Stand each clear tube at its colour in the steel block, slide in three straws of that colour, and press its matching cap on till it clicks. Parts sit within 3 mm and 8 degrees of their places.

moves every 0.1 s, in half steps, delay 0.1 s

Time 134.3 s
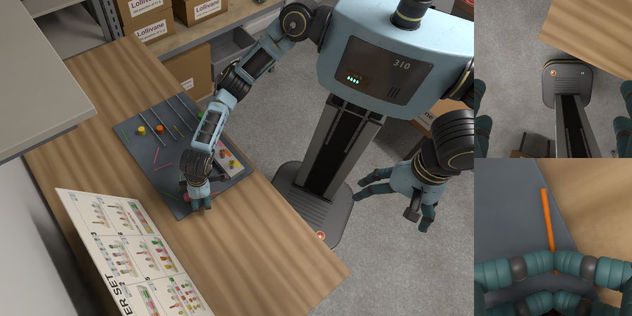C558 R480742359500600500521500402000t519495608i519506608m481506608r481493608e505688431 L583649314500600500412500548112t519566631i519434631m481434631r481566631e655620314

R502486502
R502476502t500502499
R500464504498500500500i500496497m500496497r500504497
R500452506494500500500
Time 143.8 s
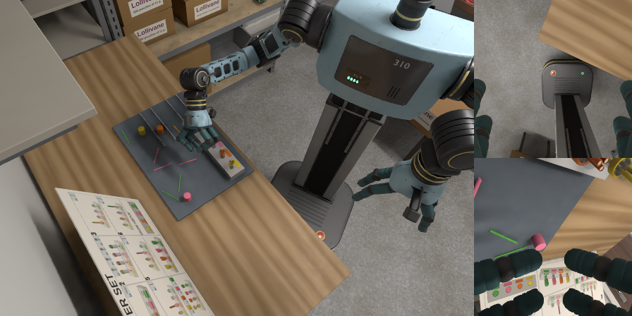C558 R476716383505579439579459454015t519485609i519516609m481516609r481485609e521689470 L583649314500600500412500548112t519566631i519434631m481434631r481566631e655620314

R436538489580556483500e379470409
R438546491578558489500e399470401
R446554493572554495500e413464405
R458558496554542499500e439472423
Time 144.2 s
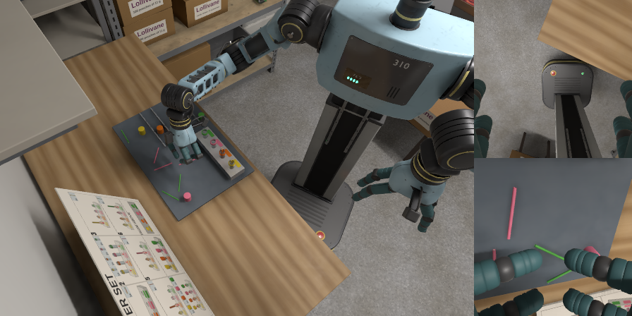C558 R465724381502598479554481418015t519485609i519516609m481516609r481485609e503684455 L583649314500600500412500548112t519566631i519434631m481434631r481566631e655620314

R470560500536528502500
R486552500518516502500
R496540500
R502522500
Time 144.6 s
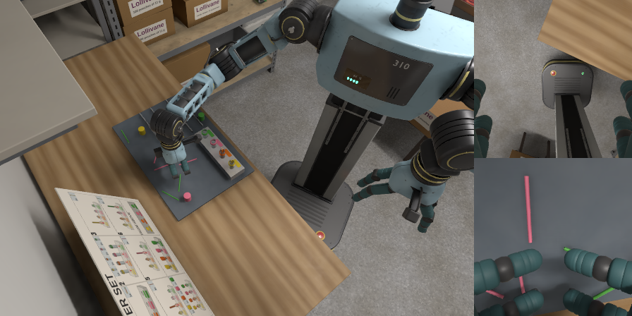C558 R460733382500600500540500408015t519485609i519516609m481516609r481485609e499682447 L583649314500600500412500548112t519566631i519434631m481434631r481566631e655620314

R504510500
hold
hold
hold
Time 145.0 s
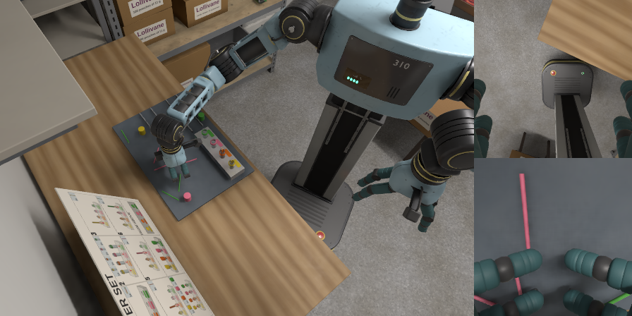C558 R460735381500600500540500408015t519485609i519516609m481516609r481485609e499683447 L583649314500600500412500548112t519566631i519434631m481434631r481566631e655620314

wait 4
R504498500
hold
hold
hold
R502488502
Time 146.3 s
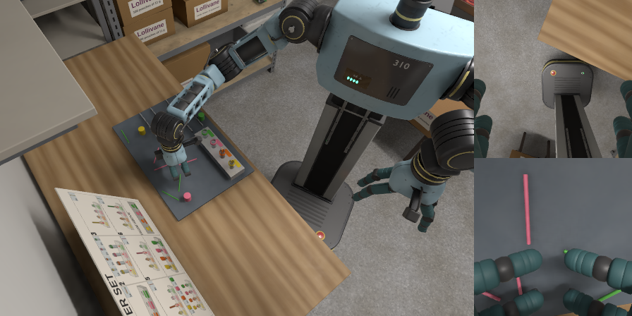C558 R461732381500600500548500413015t519485609i519516609m481516609r481485609e498681448 L583649314500600500412500548112t519566631i519434631m481434631r481566631e655620314

R516482500500414500500
R520484502500402500500
R524488504500398500500
R526490504500396500500
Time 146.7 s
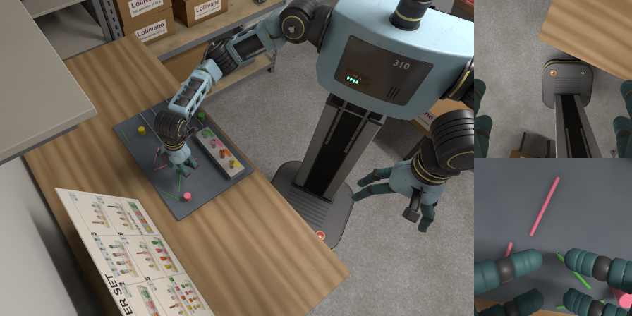C558 R463730381499600500586500449015t519485609i519516609m481516609r481485609e495677451 L583649314500600500412500548112t519566631i519434631m481434631r481566631e655620314

R526492508500396500500e486478516
R526494510500396498500
R528494514500396498500
R528496516500396500500
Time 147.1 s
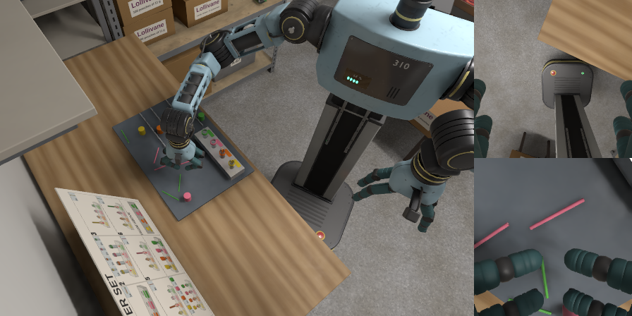C558 R468729382500600500600500507015t519485609i519516609m481516609r481485609e493673455 L583649314500600500412500548112t519566631i519434631m481434631r481566631e655620314

R526496518500396500500
R526498520500396500500
R524498522502396500500
R522500526502396500500e490466522
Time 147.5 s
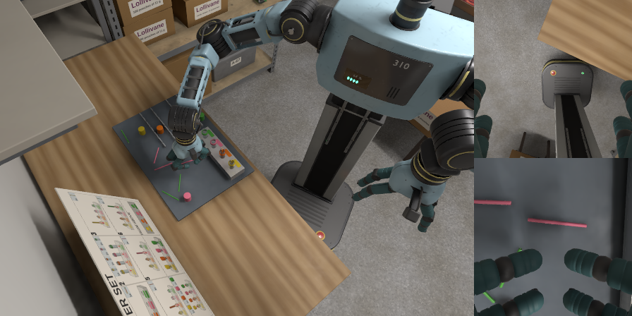C558 R472728385499600500578501563015t519485609i519516609m481516609r481485609e490666459 L583649314500600500412500548112t519566631i519434631m481434631r481566631e655620314

R520502528500396500500
R520502528500396498500
R516504530500396498500
R514504530500396500500
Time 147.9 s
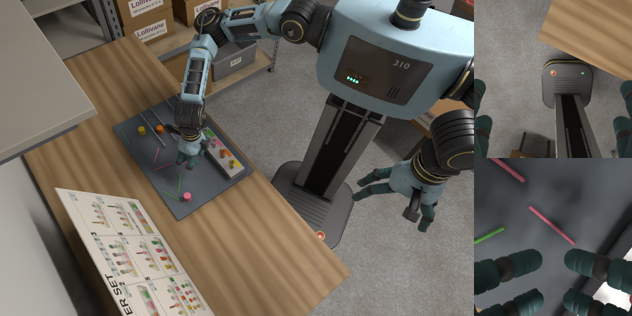C558 R475729390500600500528500596015t519485609i519516609m481516609r481485609e488659464 L583649314500600500412500548112t519566631i519434631m481434631r481566631e655620314

R512506530500398500500
R508510528500400500500
R506512526502406500500
R504514522500424500500
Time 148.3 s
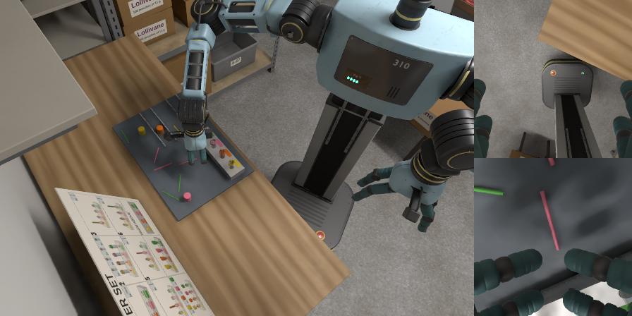C558 R476731394499600500471500596015t519485609i519516609m481516609r481485609e486651466 L583649314500600500412500548112t519566631i519434631m481434631r481566631e655620314

R504516516500444500500
R504518512500468498500
R502518506
R502512504500496500500
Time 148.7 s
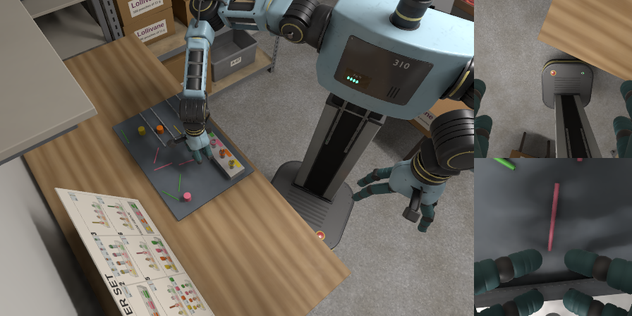C558 R476734396500600500448500585015t519485609i519516609m481516609r481485609e486650466 L583649314500600500412500548112t519566631i519434631m481434631r481566631e655620314

R504506502
hold
hold
hold
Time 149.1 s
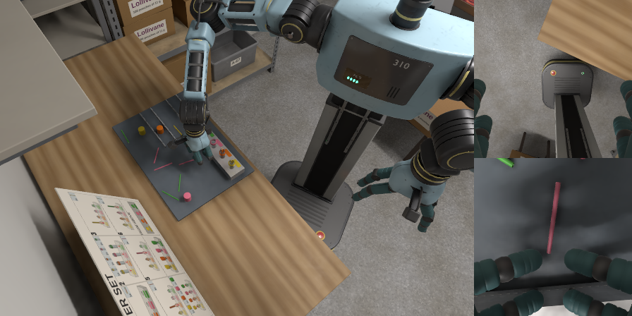C558 R476735396500600500448500585015t519485609i519516609m481516609r481485609e486650466 L583649314500600500412500548112t519566631i519434631m481434631r481566631e655620314

R500512500
R500524500
R500532500
R502530500
R502524502
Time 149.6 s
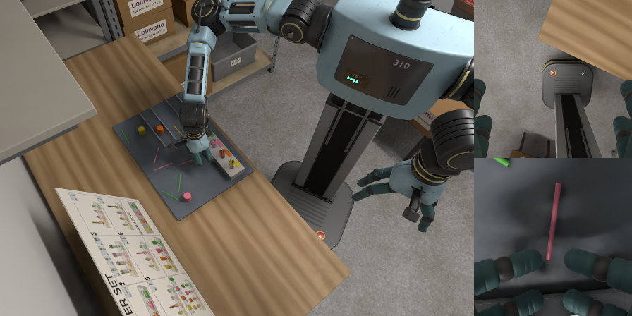C558 R476739396500600500448500585015t519485609i519516609m481516609r481485609e488655466 L583649314500600500412500548112t519566631i519434631m481434631r481566631e655620314

R502516502
hold
hold
Rt500499500
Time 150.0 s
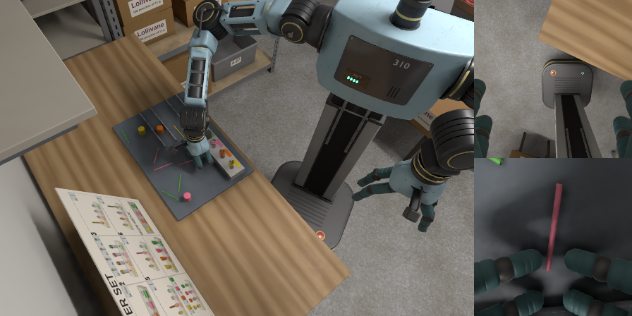C558 R476742396500600500448500585015t519485609i519516609m481516609r481485609e488657466 L583649315500600500412500548112t519566631i519434631m481434631r481566631e655620314

hold
Ri500499500
hold
Rt500504500i500495500m500496500r500504500
hold
Rt500505500m500496500r500504500
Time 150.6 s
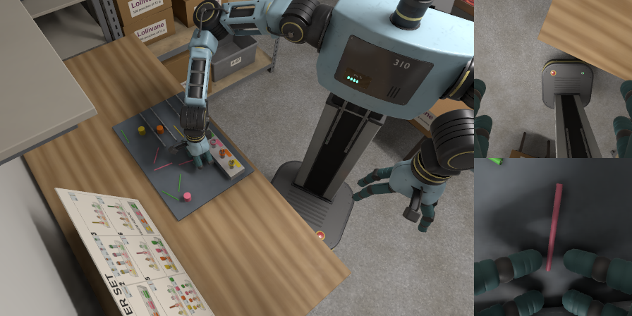C558 R476742396500600500448500585010t519487609i519513609m481513608r481487608e488657466 L583649314500600500412500548112t519566631i519434631m481434631r481566631e655620314

Rt500504501i500496501m500496501r500504501
Rt500504501i500496501m500496501r500504501
Rt500504501i500496501m500496501r500504501
Rt500505500i500495500m500495500r500505500
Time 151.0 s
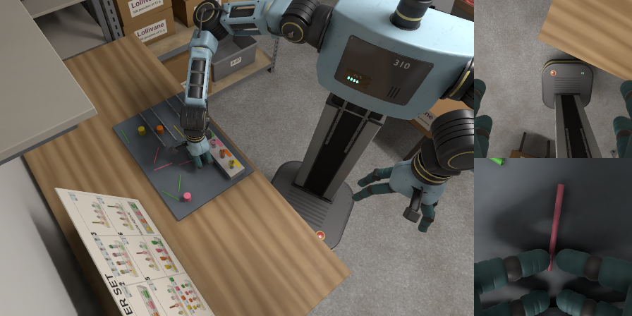C558 R476742396500600500448500585001t519492609i519509609m481509609r481491609e488657466 L583649314500600500412500548112t519566631i519434631m481434631r481566631e655620314

Ri500495500m500495500r500505500
Rt500502498i500496497m500496497r500504497
Rt500502498
R502500502t500503498i500496497m500496497r500504497
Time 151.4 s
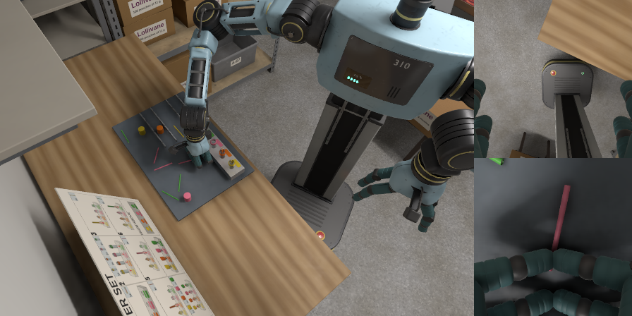C558 R476742396500600500448500585000t519494608i519506608m481506608r481494608e488657466 L583649314500600500412500548112t519566631i519434631m481434631r481566631e655620314

R502494502
R504480500500502500500
R506462498500508500500i500495498m500496498r500504498
R514444490500526500500t500503498i500495497m500495497r500505497e494482502
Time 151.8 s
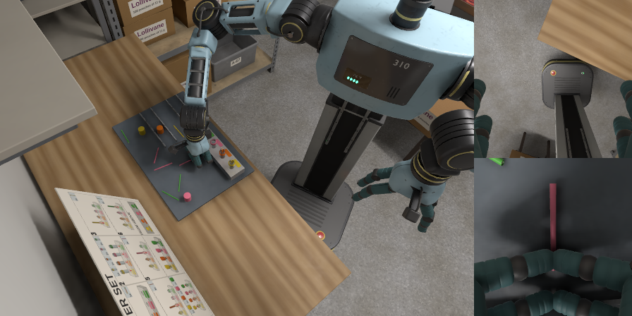C558 R476739396500600500449500586000t519495609i519506609m481506608r481494608e488655466 L583649314500600500412500548112t519566631i519434631m481434631r481566631e655620314

R524434478500554500500i500494496
R530436466500578500500t500504497m500494496r500506496
R532442458500594500500i500493495
R527450456500600500500t500505496m500493495r500507495
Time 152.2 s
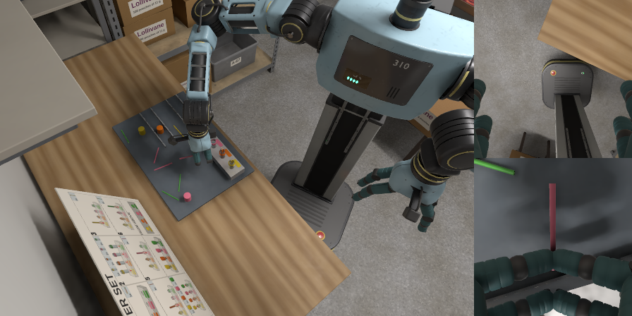C558 R480729391500600500485500599000t519495609i519506609m481506608r481494608e487656465 L583649314500600500412500548112t519566631i519434631m481434631r481566631e655620314

R521458456498602500500i500492494m500492495r500508495
R516464458494602498500
R510466462488602496500t500506496i500491493m500491494r500509494e514540484
R504466468480600494500e516528500
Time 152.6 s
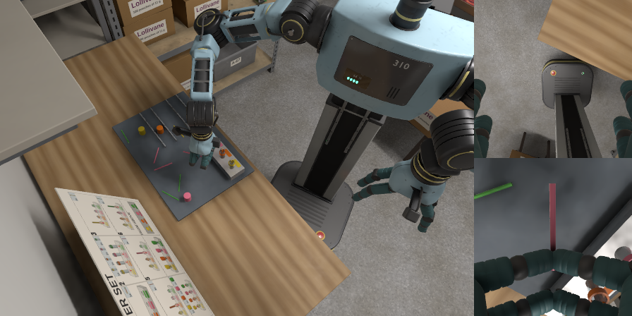C558 R483722383500600497542503591000t519495609i519506609m481505609r481495609e489663461 L583649314500600500412500548112t519566631i519434631m481434631r481566631e655620314

R498464474472598492500t500507495i500489492m500490492r500510492e520520520
R492462482464594488500e528516538
R490458490458592484500t500508494i500488490m500489491r500511491e543524552
R490456500452586481500e565542561
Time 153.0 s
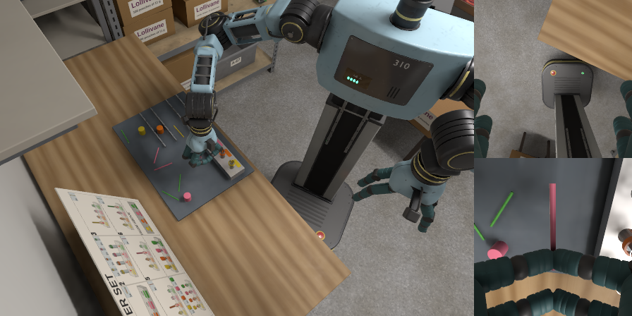C558 R482716379500598478584512553000t519495609i519506609m481505609r481495609e494667467 L583649314500600500412500548112t519566631i519434631m481434631r481566631e655620314

R488454512446582475500t500508493i500487489m500488490r500512490
R492454526438574471500
R496454540430564469500t500509492i500486488m500487489r500513489
R509458552422548473500
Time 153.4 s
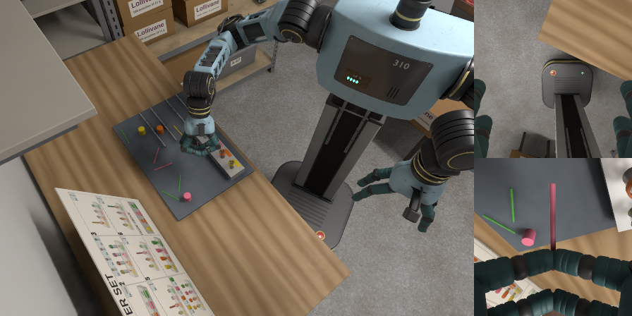C558 R480708381499585447599506508000t519495609i519506609m481505608r481495608e513678478 L583649314500600500412500548112t519566631i519434631m481434631r481566631e655620314

R523464562416528483500t500510492i500485487m500486488r500514488
R533472566414514495500
R535480568416506503500t500510491i500484485m500486487r500514487
R531490566416504507500e668522466
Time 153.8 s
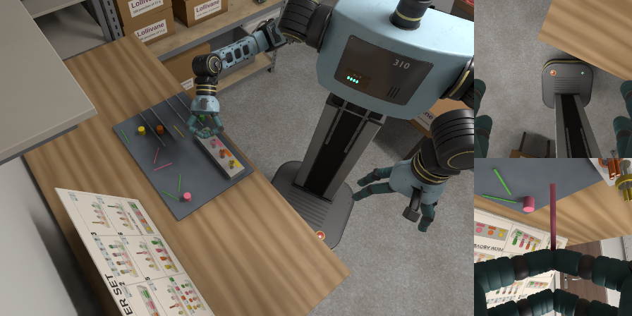C558 R485702390496551414600498495000t519495609i519505609m481505608r481495608e546684485 L583649315500600500412500548112t519566631i519434631m481434631r481566631e655620314

R529500564416502507500t500511490i500484484m500485486r500515486e635528440
R525510556422502507500
R518516542436502507500
R512518526456502507500
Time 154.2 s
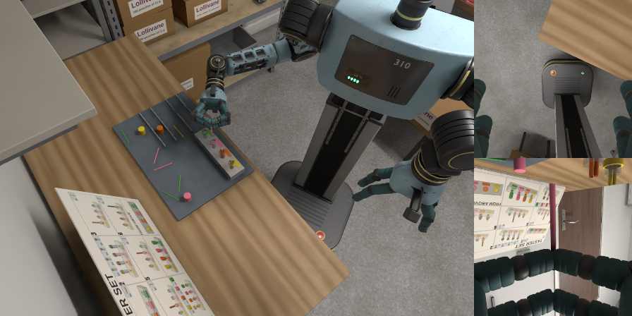C558 R489703400494511401600499494000t519495609i519505609m481505608r481495608e565688475 L583649314500600500412500548112t519566631i519434631m481434631r481566631e655620314

R506518514
R504514506
R502508502
hold
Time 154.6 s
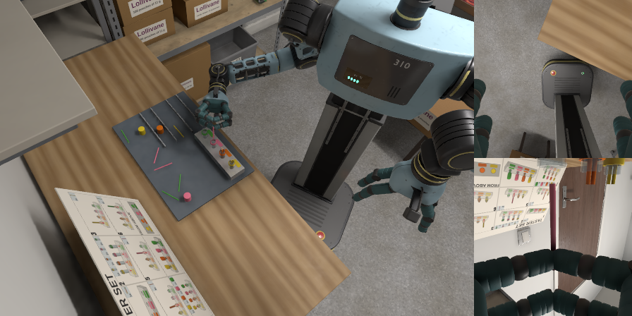C558 R489705401493500400600500493000t519495609i519505609m481505608r481495608e566690472 L583649314500600500412500548112t519566631i519434631m481434631r481566631e655620314

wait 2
R500502500500500498500
R500506502
R500510502
R500512502500500498500
